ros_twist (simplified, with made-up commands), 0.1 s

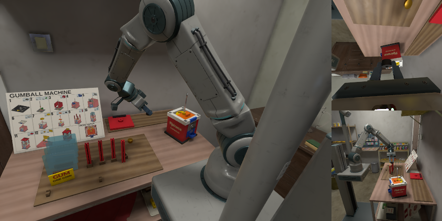R 483 116 252, 10 -66 -75, 99 14 1, 28. Base. Camera -167 377 615, 78 -43 -45, -44 -89 9

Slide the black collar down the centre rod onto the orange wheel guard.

twist: {linear: {x: 0.076, y: -0.254, z: 0.085}, angular: {x: 0.01, y: 0.01, z: -0.69}}
gripper: {position: 0.000}
cmd_vel: {linear: {x: 0.000, y: 0.000}, angular: {z: 0.00}}
